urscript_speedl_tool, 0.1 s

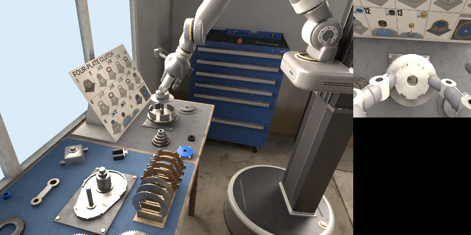R -40 427 937, -40 91 13, 26 -2 97, 50, tips 0 -38 176, 30 94 176, 0 35 178, -30 94 176. Camera 570, 2 51 86, 100 -4 0

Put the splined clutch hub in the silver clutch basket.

speedl(in_tool([-0.032, -0.021, 0.066, 0.00, 0.00, 0.00]), a=5)
rq_move(196)
set_thumb([0.000, 0.000, 0.000])
set_index([0.000, 0.000, 0.000])
set_middle([0.000, 0.000, 0.000])
set_ring([0.000, 0.000, 0.000])
